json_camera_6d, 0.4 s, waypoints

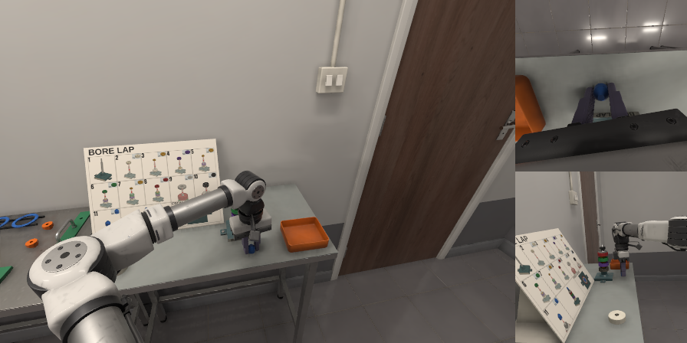R -19 232 669, 0 87 49, -93 18 -32, 23. Base. Camera 551, 0 -87 -50
{"arm": {"position": [-0.019, 0.232, 0.669], "rotation": [0.369, 0.453, -0.811, -0.929, 0.183, -0.321], "gripper": 0.023}, "base": [0.000, 0.000, 0.000]}

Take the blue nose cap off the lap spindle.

{"arm": {"position": [-0.019, 0.234, 0.670], "rotation": [0.369, 0.454, -0.811, -0.930, 0.183, -0.320], "gripper": 0.040}, "base": [0.000, 0.000, 0.000]}
